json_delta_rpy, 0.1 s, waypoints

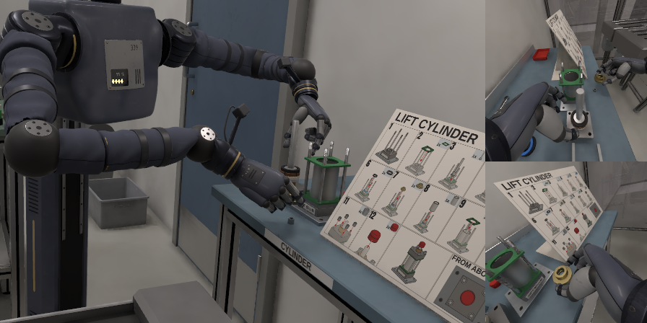R 577 21 64, 20 76 -61, 97 -25 0, 24, tips 15 20 124, 15 72 126, 6 45 63, -10 43 56, -22 41 51. L 490 220 127, -9 -49 -87, -99 17 0, 41, tips 15 -8 125, 15 -85 126, 6 -44 74, -10 -40 65, -21 -39 59. Base. Camera 1055 -956 427, -51 82 -26, 84 54 9

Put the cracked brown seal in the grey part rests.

{"right": {"position": {"x": 0.1, "y": 0.4, "z": 1.3}, "rotation": {"roll": -0.5, "pitch": -0.1, "yaw": 0.1}, "grip": 0.09, "thumb": {"thumb_x": 1.0, "thumb_y": 12.1, "thumb_z": -2.0}, "index": {"index_x": 1.7, "index_y": -13.4, "index_z": -2.9}, "middle": {"middle_x": 0.0, "middle_y": 0.1, "middle_z": 0.0}, "ring": {"ring_x": 0.7, "ring_y": -0.5, "ring_z": 0.5}, "little": {"little_x": 0.7, "little_y": 0.0, "little_z": 0.8}}, "left": {"position": {"x": -5.7, "y": -21.2, "z": -19.2}, "rotation": {"roll": 0.2, "pitch": -0.1, "yaw": 0.0}, "grip": 0.41, "thumb": {"thumb_x": 0.0, "thumb_y": -3.0, "thumb_z": 0.0}, "index": {"index_x": 0.0, "index_y": 4.0, "index_z": 0.0}, "middle": {"middle_x": 0.0, "middle_y": 0.0, "middle_z": -1.0}, "ring": {"ring_x": -0.8, "ring_y": 0.0, "ring_z": 0.5}, "little": {"little_x": 0.0, "little_y": 0.0, "little_z": -1.0}}}
